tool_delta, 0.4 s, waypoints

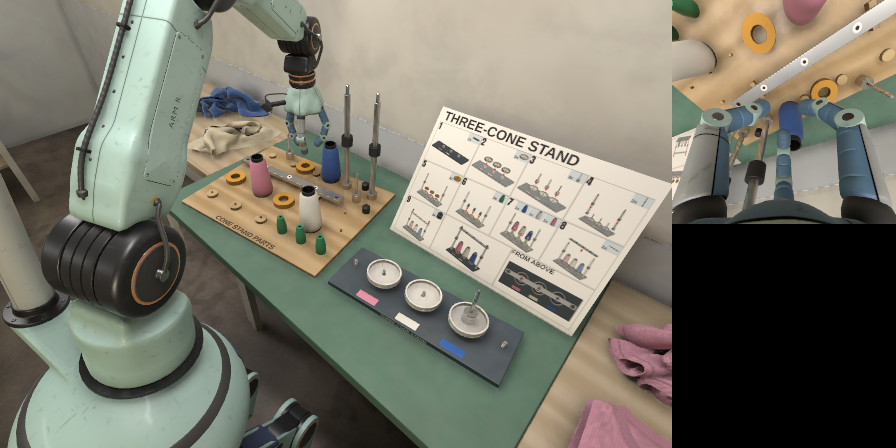R -80 474 842, 0 100 -1, 14 1 99, 38, tips 0 -27 147, 23 14 146, -24 13 146. Base. Camera 1397, -1 66 75, 100 1 0

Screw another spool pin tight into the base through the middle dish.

R556587504499500429501i500500500m500500500 B500500500
